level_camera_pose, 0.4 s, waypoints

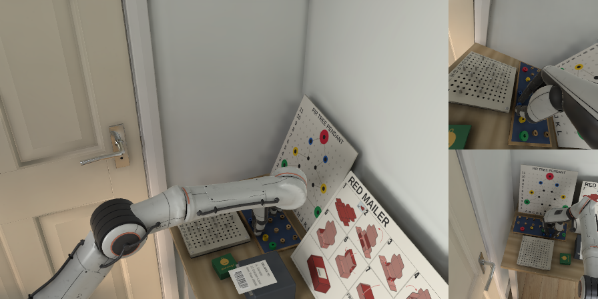R 71 1140 1119, -12 99 -2, -8 1 100, 0, tips 21 48 177, 23 78 178, 8 62 101, -14 57 90, -30 56 81. Base. Camera 1169, -1 61 79, 100 2 0
R518785530488599498492501600000t500500500i500500500m500500500r500500500l500500500 B500500500

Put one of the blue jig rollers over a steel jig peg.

R517780530487599499492500600000t500505499i500497499r500500501l501500500
